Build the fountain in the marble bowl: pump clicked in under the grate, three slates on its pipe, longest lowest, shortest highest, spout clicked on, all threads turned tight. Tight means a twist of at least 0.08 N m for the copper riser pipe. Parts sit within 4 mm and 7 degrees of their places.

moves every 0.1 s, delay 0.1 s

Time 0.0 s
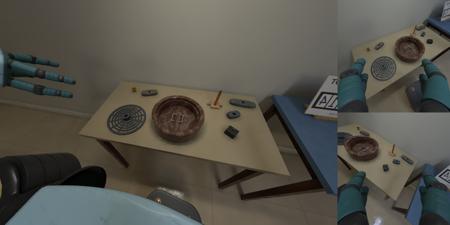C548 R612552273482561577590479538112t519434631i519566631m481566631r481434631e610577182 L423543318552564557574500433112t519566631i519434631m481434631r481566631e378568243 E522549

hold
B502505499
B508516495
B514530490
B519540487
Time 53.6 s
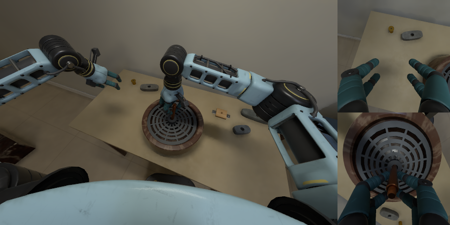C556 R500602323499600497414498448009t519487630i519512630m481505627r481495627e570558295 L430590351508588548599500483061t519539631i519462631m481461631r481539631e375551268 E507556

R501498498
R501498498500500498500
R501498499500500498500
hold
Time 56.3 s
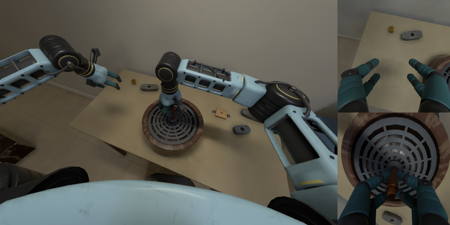C556 R500606323504600498409503460009t519487630i519512630m481505627r481495627e568560295 L430590351508587548599500483061t519539631i519462631m481461631r481539631e375551268 E507556

R511501501500557500500
R512501500500564500500e511504497
R513501498500567500500
R512501495500568500500t500529483i500458463
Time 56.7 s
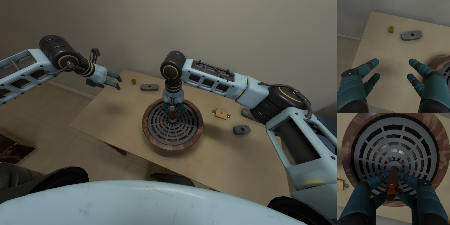C556 R504607323502600496407503536009t519487630i519512630m481505627r481495627e571562294 L430590351508588548599500483061t519539631i519462631m481461631r481539631e375551268 E507556

R512501493500569500500
R510501491500569500500
R508501490500569500500
R506501488500569500500
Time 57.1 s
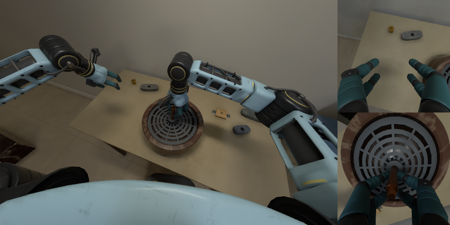C556 R506607321499600496452503588009t519487630i519512630m481505627r481495627e576565292 L430590351508588548599500483061t519539631i519462631m481461631r481539631e375551268 E507556

R504501488500569500500e509508495
R502501487500569500500e507507496
R499501487500569500500e507498498
R497501488500568500500e505497499
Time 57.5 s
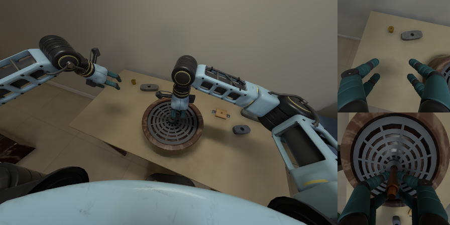C556 R507607317496600498529503596008t519487630i519512630m481505627r481495627e579567291 L430590351508588548599500483061t519539631i519462631m481461631r481539631e375551268 E507556

R495501489500568500500e500499500
R493501490499569500500e496506500
R491501492499568500500e492507501
R492501494500560500500
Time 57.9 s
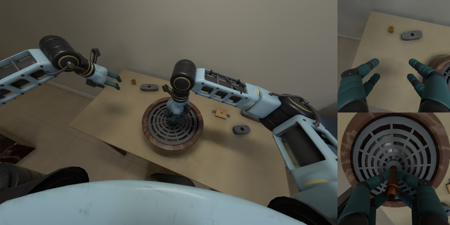C556 R504607314496600501592503539008t519487630i519512630m481505627r481495627e578568291 L430590351508588548599500483061t519539631i519462631m481461631r481539631e375551268 E507556

R493501496500550500500t500522489i500465476m500473481r500526481
R495501498500535500500t500508497i500487494m500490495r500510495
R497501499500522500500t500499500i500501500m500501500r500499500
Rt500497500i500503500m500503500r500497500
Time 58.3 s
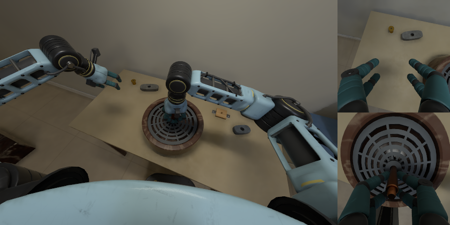C556 R502607314497600503600503501012t518485630i519514630m481507628r481493628e576569292 L430590351508588548599500483061t519539631i519462631m481461631r481539631e375551268 E507556

R500501499t500496500i500503500m500503500r500497500
hold
hold
Ri500502501m500506502r500494502
Rt500499501i500503501m500508503r500492503
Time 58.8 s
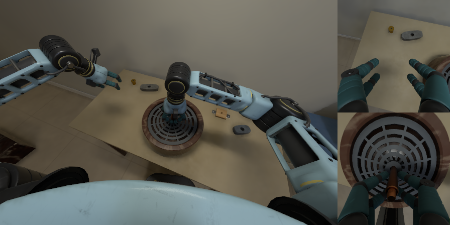C556 R502607314497600503600503499018t518482630i519516630m481510628r481490628e575569291 L430590351508588548599500483061t519539631i519462631m481461631r481539631e375551268 E507556

R502500499500492500500m500508503r500492503
R505500499500479500500m500506502r500494502
R508500500500461500500t500499500m500504501r500496501
R510499502500444500500i500501500
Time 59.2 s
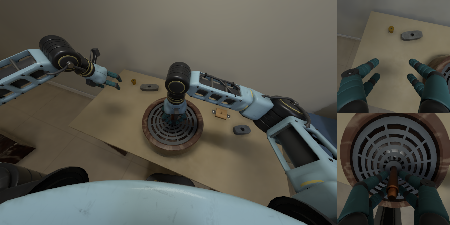C556 R503607314497600502598503519021t518481631i519518631m481518631r481482631e577569291 L430590351508588548599500483061t519539631i519462631m481461631r481539631e375551268 E507556

R511499505500433500500m500502500
R510499508500428500500r500499500e508489500
R509499510500426500500e506488501
R506500510500425500500
